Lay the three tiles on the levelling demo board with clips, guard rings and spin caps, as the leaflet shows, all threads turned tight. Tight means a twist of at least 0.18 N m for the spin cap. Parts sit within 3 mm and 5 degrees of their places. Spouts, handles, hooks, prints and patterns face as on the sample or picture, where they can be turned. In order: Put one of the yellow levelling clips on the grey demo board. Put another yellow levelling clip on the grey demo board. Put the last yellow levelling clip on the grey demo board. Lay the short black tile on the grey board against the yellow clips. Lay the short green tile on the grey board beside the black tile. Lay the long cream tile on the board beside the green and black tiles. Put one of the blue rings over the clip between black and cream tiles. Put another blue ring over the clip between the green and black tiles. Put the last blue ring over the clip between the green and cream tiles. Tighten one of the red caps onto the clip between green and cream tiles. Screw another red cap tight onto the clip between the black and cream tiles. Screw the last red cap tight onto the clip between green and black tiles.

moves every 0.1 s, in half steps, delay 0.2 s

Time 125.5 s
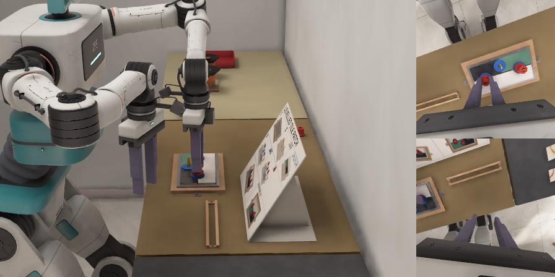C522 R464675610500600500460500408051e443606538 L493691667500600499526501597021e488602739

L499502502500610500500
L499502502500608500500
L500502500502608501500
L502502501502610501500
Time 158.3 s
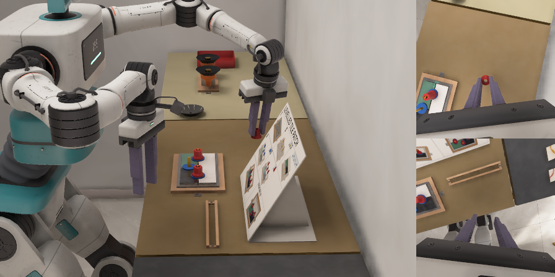C522 R464676610500600500460500408051e443606538 L533687718488597523589500545021e486602749

L451494461500432500500
L451494459500432500500
L450494459499432502500
L451494459500432500500
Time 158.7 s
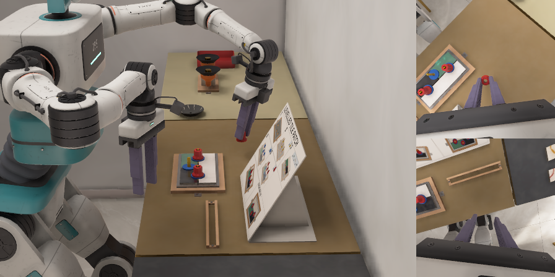C522 R464676610500600500460500408051e443606538 L522685709479597515555499583021e485601750

L451494459500432500500
L451494459498434499500
L451494459498434499500e485484528
L450494459499432502500
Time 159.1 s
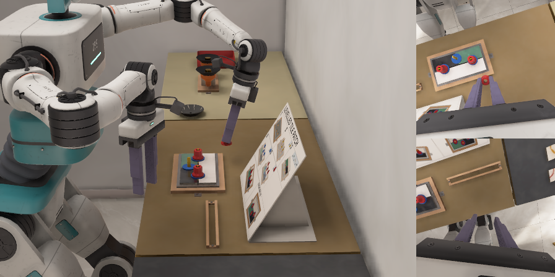C522 R464675610500600500460500408051e443606538 L513684701475597504514499599021e484600754

L450492459499432502500
L449494461500432500500
L451494459500432500500
L451494459499432502500
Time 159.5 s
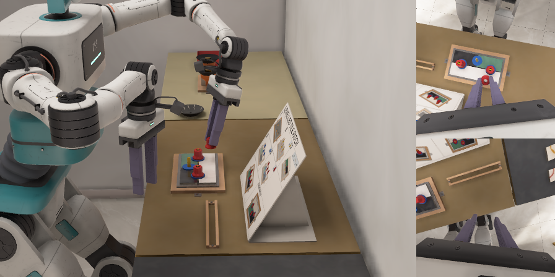C522 R464676610500600500460500408051e443606538 L500683691477597489458500591021e480597760

L453494462499436502500
L461498468499446502500
L473502476499460502500
L485508488499478502500
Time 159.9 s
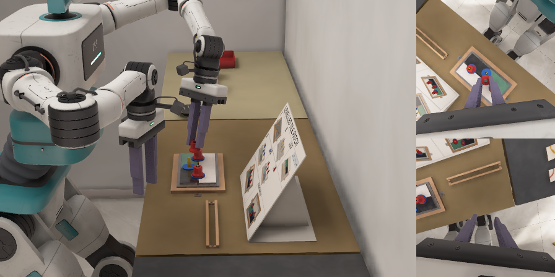C522 R464675610500600500460500408051e443606538 L491681683484597480423500564021e477594764

L495510496
hold
hold
hold
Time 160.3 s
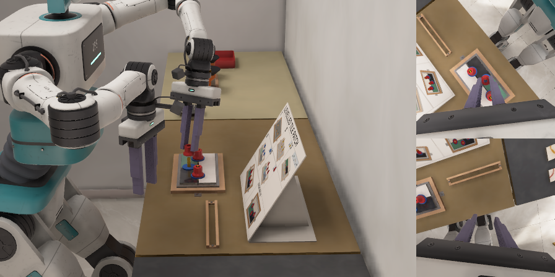C522 R464676610500600500460500408051e443606538 L487683680487596477413500549021e477593764

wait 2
L497506501503500499500
L497510501
L500510500501500498500
L500510500
L500512500
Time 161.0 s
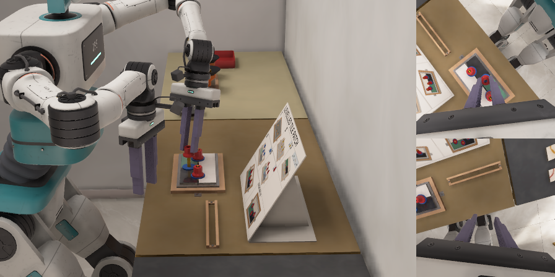C522 R464676610500600500460500408051e443606538 L487684680488597478413500549021e478593764

L500514500e503498493
L500518500e503504497
L500520500e504506495
L500518500e503506497
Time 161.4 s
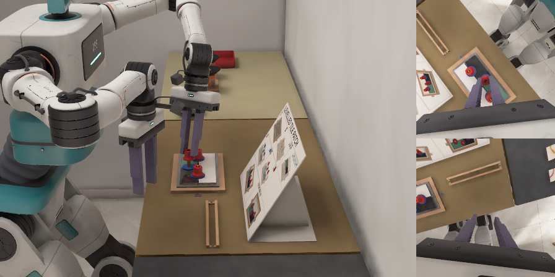C522 R464676610500600500460500408051e443606538 L487687680488597478413500549021e478594763

L500510500
L500504500
hold
hold
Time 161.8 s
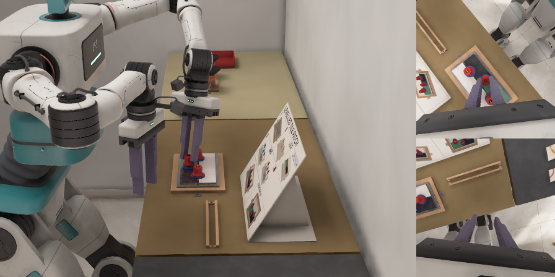C522 R464676610500600500460500408051e443606538 L487690680488597478413500549021e479595762

L500502500500508500500
L500502500500518500500
L500502500500534500500
L500502500500548500500
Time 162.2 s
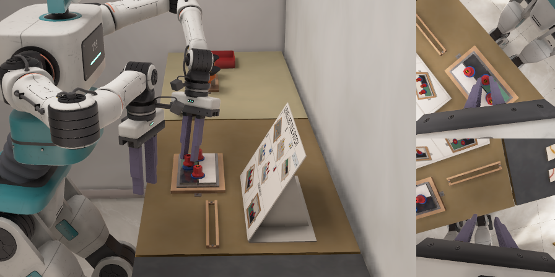C522 R464675610500600500460500408051e443606538 L487690680487597478415501552021e479595762

L500502500500556500500
L500502500500558500500
L500502500500556500500
L500502500500552500500
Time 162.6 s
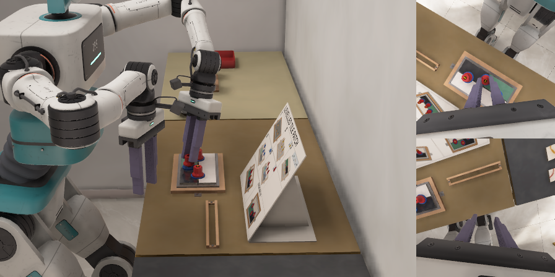C522 R464676610500600500460500408051e443606538 L487690680480597484438500579021e481597759

L500500500500540500500
L500500500500528500510
hold
hold
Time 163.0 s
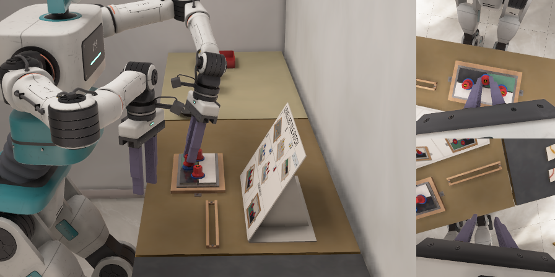C522 R464676610500600500460500408051e443606538 L487690680476597492469500595021e484599754

hold
hold
hold
hold
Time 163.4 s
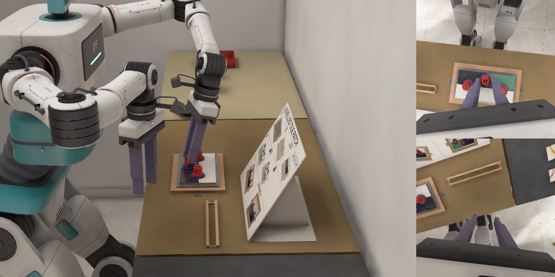C522 R464675610500600500460500408051e443606538 L487690680475597493472500596031e484599753

L500500500501490496500
L500502500504476491500
L500502500506452485500
L500500500512432481500e494462498
L500500500516424481500
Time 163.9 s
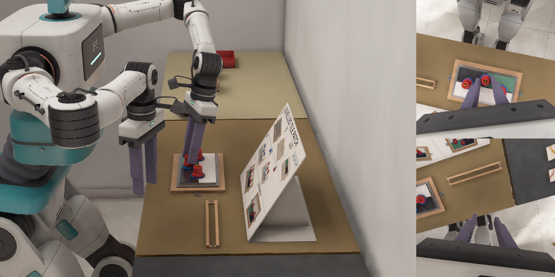C522 R464676610500600500460500408051e443606538 L487690680481598492459500591031e483598754

L500500500517426483500
L500500500513444488500
L500500500509466495484
L500500500505484498500
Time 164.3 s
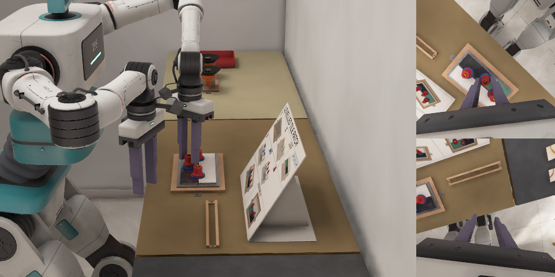C522 R464676610500600500460500409051e443606538 L487690680498600497418500558031e483590750

hold
hold
hold
hold
